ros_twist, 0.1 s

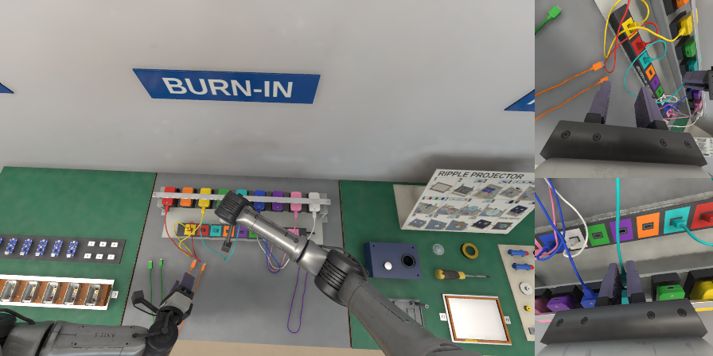R 371 97 142, 1 -1 -100, 4 100 -1, 11. L 172 261 152, 72 -1 -69, 50 -68 53, 38. Base. Head 0 69. Camera 216 0 942, 36 0 -93, 0 -100 0

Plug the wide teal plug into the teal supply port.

right_twist: {linear: {x: 0.011, y: 0.001, z: 0.005}, angular: {x: 0.00, y: 0.04, z: -0.04}}
right_gripper: {position: 0.000}
left_twist: {linear: {x: 0.000, y: 0.000, z: 0.000}, angular: {x: 0.00, y: 0.00, z: 0.00}}
left_gripper: {position: 0.038}
cmd_vel: {linear: {x: 0.000, y: 0.000}, angular: {z: 0.00}}
head: {pan: 0.00, tilt: 0.00}
